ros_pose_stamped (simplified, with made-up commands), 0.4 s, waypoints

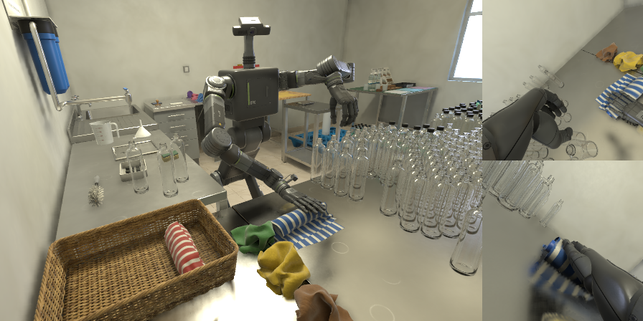R 547 -145 -9, 56 -4 -83, 83 -1 56, 29, tips 55 104 74, 27 143 97, 4 153 102, -18 145 98, -40 123 85. L 536 18 353, 0 0 -100, -98 22 0, 31, tips 15 -24 124, 21 -70 125, 4 -70 125, -13 -70 122, -28 -72 110. Base. Camera 1121 -832 604, -77 52 -38, 57 82 -4
right_pose: {position: {x: 0.5472, y: -0.1445, z: -0.0086}, orientation: {x: 0.683, y: 0.669, z: 0.194, w: 0.219}}
right_gripper: {position: 0.0295}
right_thumb: {thumb_x: 0.0550, thumb_y: 0.1038, thumb_z: 0.0741}
right_index: {index_x: 0.0269, index_y: 0.1432, index_z: 0.0970}
right_middle: {middle_x: 0.0042, middle_y: 0.1534, middle_z: 0.1019}
right_ring: {ring_x: -0.0175, ring_y: 0.1448, ring_z: 0.0977}
right_little: {little_x: -0.0399, little_y: 0.1234, little_z: 0.0849}
left_pose: {position: {x: 0.5365, y: 0.0177, z: 0.3530}, orientation: {x: 0.625, y: -0.781, z: 0.001, w: 0.002}}
left_gripper: {position: 0.0308}
left_thumb: {thumb_x: 0.0151, thumb_y: -0.0241, thumb_z: 0.1240}
left_index: {index_x: 0.0207, index_y: -0.0700, index_z: 0.1248}
left_middle: {middle_x: 0.0040, middle_y: -0.0697, middle_z: 0.1249}
left_ring: {ring_x: -0.0128, ring_y: -0.0703, ring_z: 0.1219}
left_little: {little_x: -0.0279, little_y: -0.0719, little_z: 0.1096}
base: {forward: 0.0000, left: 0.0000, turn_left: 0.000}

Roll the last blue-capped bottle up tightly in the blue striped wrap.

right_pose: {position: {x: 0.5248, y: -0.1436, z: -0.0096}, orientation: {x: 0.684, y: 0.668, z: 0.195, w: 0.218}}
right_gripper: {position: 0.0290}
right_thumb: {thumb_x: 0.0558, thumb_y: 0.1037, thumb_z: 0.0743}
right_index: {index_x: 0.0266, index_y: 0.1424, index_z: 0.0969}
right_middle: {middle_x: 0.0041, middle_y: 0.1534, middle_z: 0.1019}
right_ring: {ring_x: -0.0175, ring_y: 0.1447, ring_z: 0.0979}
right_little: {little_x: -0.0399, little_y: 0.1222, little_z: 0.0855}
left_pose: {position: {x: 0.5365, y: 0.0175, z: 0.3529}, orientation: {x: 0.625, y: -0.781, z: 0.001, w: 0.002}}
left_gripper: {position: 0.0309}
left_thumb: {thumb_x: 0.0152, thumb_y: -0.0239, thumb_z: 0.1240}
left_ring: {ring_x: -0.0127, ring_y: -0.0701, ring_z: 0.1218}
left_little: {little_x: -0.0278, little_y: -0.0720, little_z: 0.1096}
